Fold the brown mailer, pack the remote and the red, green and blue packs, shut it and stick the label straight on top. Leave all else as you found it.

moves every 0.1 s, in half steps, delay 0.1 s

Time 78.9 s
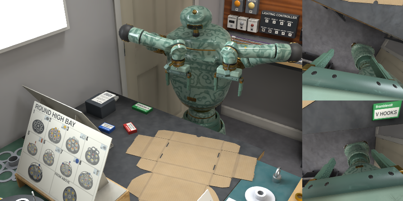C530 R529719660501600500414501550110e463652690 L586711627500600500414499550110e659661629

hold
R500496502 L500496502
R500486502e508472511 L500486502e500492500
R500472502e513450520 L502472502e502482502
R503458504498500500500e516438524 L503460504498500500500e503470504
R503450504e516438524 L503450504e501462506
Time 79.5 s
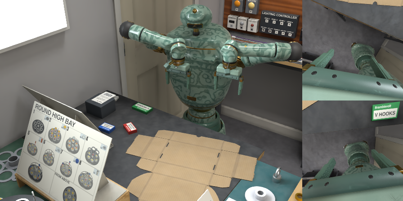C530 R528717660501600500414501550110e464647692 L586709627500600500414500550110e659659629

R500446502e514440522 L500446502e501458506
R500450502e513444520 L500450502e501456506
R500454500e511448517 L500456502e501456506
R500456500e510452515 L500456500e501456506
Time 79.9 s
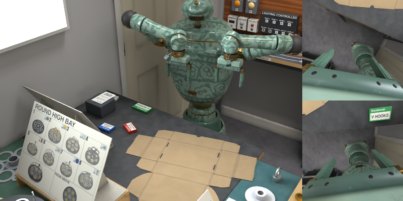C530 R529705660500600499414501550110e467634697 L586698628500600500414500550110e659651631

R500456502e510454513 L500456500e501456506
R500456502e510452513 L500456500e501456506
R500454500e510450515 L500452502e501454508
R500458500e510454513 L500456502e501458506
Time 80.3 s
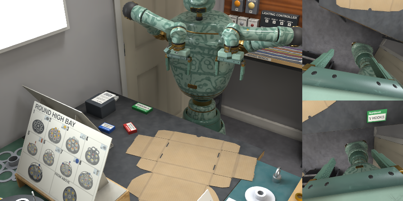C530 R529696660500600499414501550110e469624700 L586689628500600500414500550110e659642632

R500458502e508458511 L500458500e501460506
R500462500e506460509 L498462498e501462504
R498460500e507458509 L500460500e501460504
R500458500e507456509 L500458502e501458504
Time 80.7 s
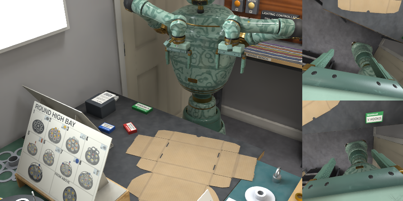C530 R529688660500600499414501550110e471615702 L586680628500600500414500551110e659633633

R500454502e507454509 L500454500e499456504
R500458500e507456507 L498458500e499458504
R498466500e507460505 L500466500e500462502
R498478500e506470501 L500478500e500474500
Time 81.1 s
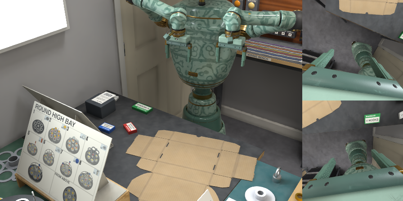C530 R529679660500600499414501550110e473605704 L586671628500600500414500551110e658624634

R500490500502500500500e504482501 L500490500502500500500
Re502496500
hold
hold
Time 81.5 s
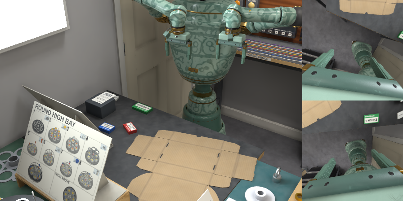C530 R529676660500600500414500550110e474602704 L586668628500600501414500550110e658621634

R500496502
hold
L500498500 B501501501
B504502502
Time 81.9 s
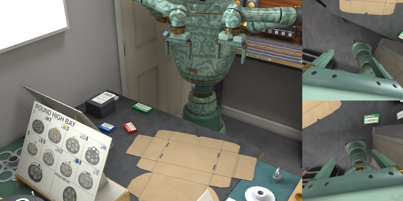C530 R529676660500600500414500550110e473602704 L586668628500600501414500551110e658621634

B507504503
B510507504
B513509505
B517510506
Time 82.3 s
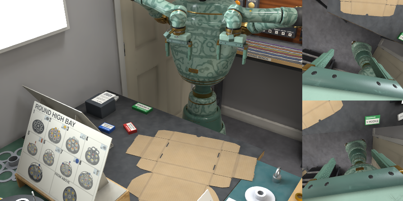C530 R529676657501600500413500550110e474601700 L587668625500600500413500550110e659621631

B519512508
B521514509
B524515510
B526516510
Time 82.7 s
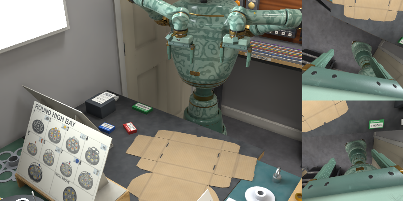C530 R531676647501600500412500548110e475601689 L590668616500600500412500548110e662621624

B527517511
B529519511
B530519512
B530519512
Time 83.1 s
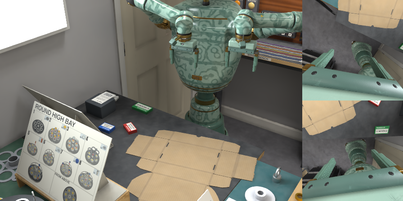C530 R534676632500600500411500545110e477601673 L594668603500600500411500545110e666621614

B530520513
B531520513
B531519512
B530519512
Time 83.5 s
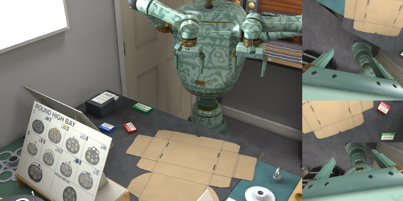C530 R539676616500600500409500542110e480601654 L600668589500600500409500542110e671621602

B528519512
B527518511
B525516510
B524515510
